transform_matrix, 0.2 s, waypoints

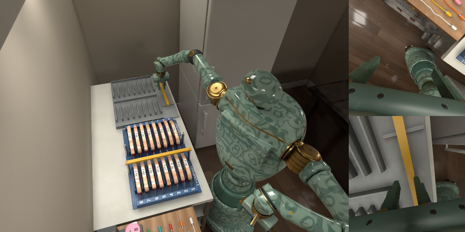R 66 -775 61, 0 1 -100, -94 34 0, 30. L 343 275 245, 0 0 -100, 0 -100 0, 110. Base. Camera 747 346 1131, -40 -56 -72, -81 58 0
right matrix: -0.343 -0.939 0.002 0.066 -0.939 0.343 0.005 -0.775 -0.005 0.000 -1.000 0.061; gripper: 0.030
left matrix: 1.000 0.000 -0.001 0.343 0.000 -1.000 0.000 0.275 -0.001 0.000 -1.000 0.245; gripper: 0.110
base: 0.000 0.000 0.000

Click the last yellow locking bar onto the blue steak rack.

right matrix: -0.340 -0.940 -0.003 0.051 -0.940 0.340 0.004 -0.786 -0.003 0.005 -1.000 0.059
left matrix: 1.000 0.000 -0.001 0.343 0.000 -1.000 0.000 0.276 -0.001 0.000 -1.000 0.245
